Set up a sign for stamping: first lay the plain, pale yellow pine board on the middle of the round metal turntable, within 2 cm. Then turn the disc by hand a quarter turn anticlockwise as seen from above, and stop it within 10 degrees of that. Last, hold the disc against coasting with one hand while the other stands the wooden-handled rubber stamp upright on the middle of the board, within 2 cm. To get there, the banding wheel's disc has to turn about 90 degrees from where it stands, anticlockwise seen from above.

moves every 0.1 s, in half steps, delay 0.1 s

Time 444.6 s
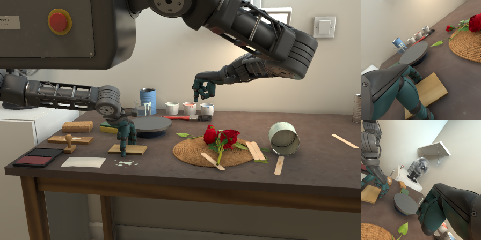C517 R513585594463589527428454552000t521544580i518547624m506543575r490540566e564533485 L453623573501600502482502402088t515505624i524403625m506403625r490460566e359555535

Lt500495500i500506500m500506501
hold
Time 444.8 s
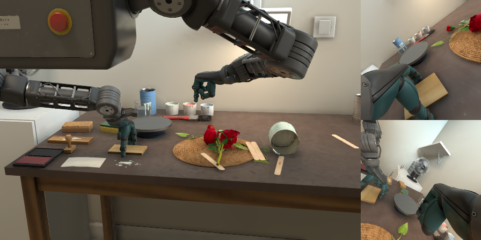C517 R513585594463589527428454552000t521544580i518547624m506543575r490540566e564533485 L453623573501600502482502402087t515506624i524404625m506403625r490460566e359555535

Lt500494500i500506500
Lt500493500i500506500
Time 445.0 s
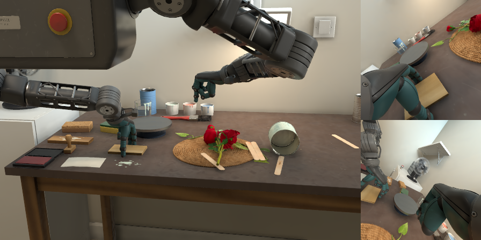C517 R513585594463589527428454552000t521544580i518547624m506543575r490540566e564533485 L453623573501600502482502402083t515504624i524408625m506404625r490460566e359555535

Lt500492500i500506500m500505500
L498508496i500506500
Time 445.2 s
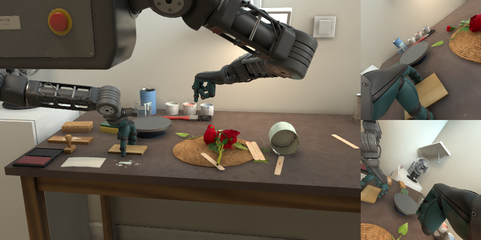C517 R513585594463589527428454552000t521544580i518547624m506543575r490540566e564533485 L453623573501600502482502402078t514501624i524412625m506405625r490460566e359555535

Lt501492500i500506500m500500501
Lt501492500i500506500
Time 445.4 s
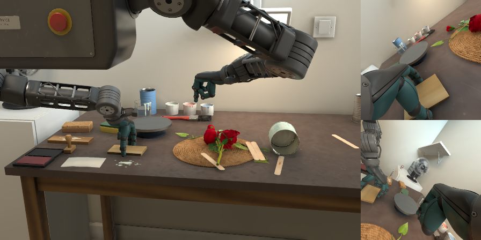C517 R513585594463589527428454552000t521544580i518547624m506543575r490540566e564533485 L453623573501600501482501402072t515498624i524416625m506406625r490460566e359555535

Lt501496500i500501500
Lt500491501i499504500m500505500r500500499
Lt501482501i499509500m500509500r500500497
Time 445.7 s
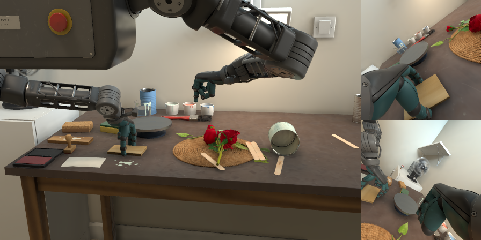C517 R513585594463589527428454552000t521544580i518547624m506543575r490540566e564533485 L453623573501600502482502402071t515497624i524415625m506407625r490460566e359555535

Lt501475499i499513499m500512499
L496508499r500500497
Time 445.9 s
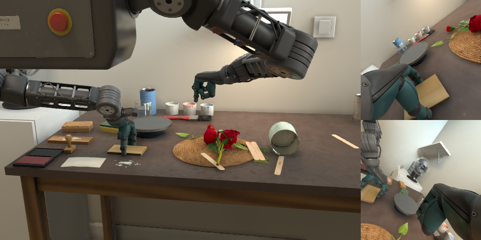C517 R513585594463589527428454552000t521544580i518547624m506543575r490540566e564533485 L453623573501600501482501402069t514497624i524416625m506409625r490460565e359555535

Lt502474498i499515499r500500497
L497508500502500501500
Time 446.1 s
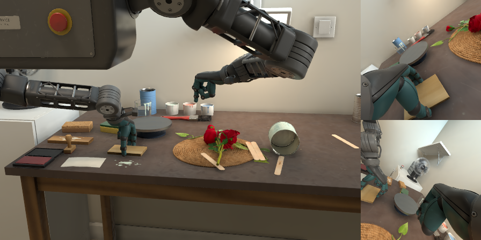C517 R513585594463589527428454552000t521544580i518547624m506543575r490540566e564533485 L453623572501600501482501402065t514496624i524416625m506414625r490460563e359555535

Lr500500497
Lr500499497
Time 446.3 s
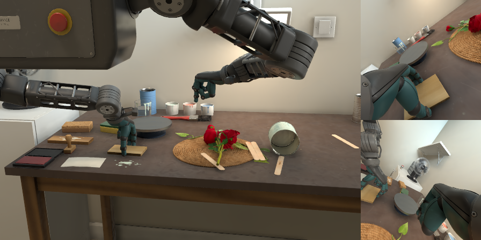C517 R513585594463589527428454552000t521544580i518547624m506543575r490540566e564533485 L453623572501600501482501402065t514495624i524416625m506414625r490460561e359555535

L500498500500500500500
L499484502r500499497
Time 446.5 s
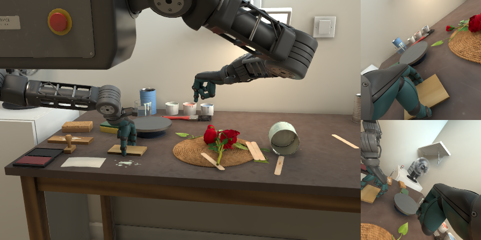C517 R513585594463589527428454552000t521544580i518547624m506543575r490540566e564533485 L453623572500600501482501402065t514495624i524416625m506414625r490459559e359555535

L498468506503500500500
L503446524
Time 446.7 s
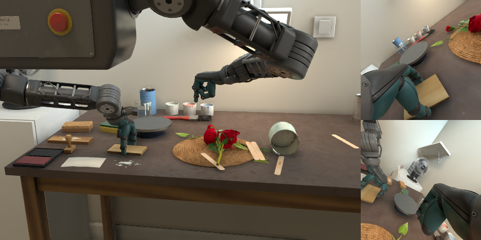C517 R513585594463589527428454552000t521544580i518547624m506543575r490540566e564533485 L453621573500600501482501402065t514494624i524416626m506414625r490459558e358555536

L514428544t503476498i498517498r500499499
L524430563500504500500e523470538
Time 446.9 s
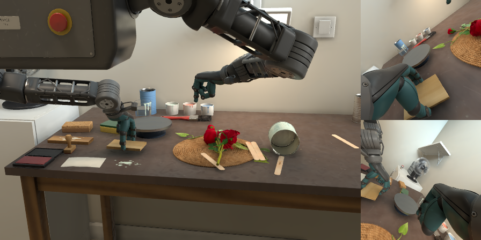C517 R513585593463589527428454552000t521544580i518547624m506543575r490540566e564533485 L453614576500600502482502402065t514494624i524416626m506414625r490459557e359553538

L528446577502506501500e528468541
L530470587500508500500e536470534
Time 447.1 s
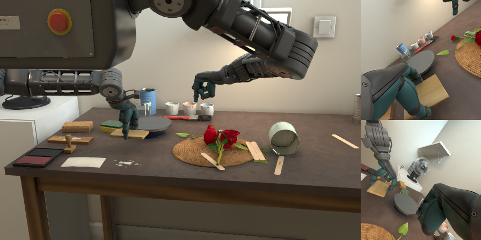C517 R513585594463589527428454552000t521544580i518547624m506543575r490540566e564533485 L455609581500600502481502402065t514494624i524416626m506414625r490458556e360551540

L534488593500510500500e543474530
L534498598500510500500e549476526
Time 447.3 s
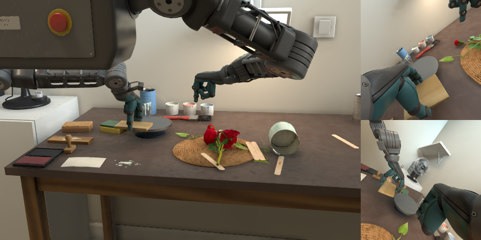C517 R513585594463589527428454552000t521544580i518547624m506543575r490540566e564533485 L458605590500600502478502402065t514494624i524416626m506414625r490458556e364548544

L534500598500510500500e553476525
L532502594501510498500e558474521
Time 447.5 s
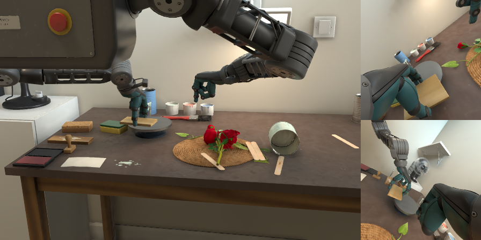C517 R513585594463589527428454552000t521544580i518547624m506543575r490540566e564533485 L463605603500600501474501404065t514494624i524416626m506414625r490458556e372544548

L529508586501510498500
L520522557
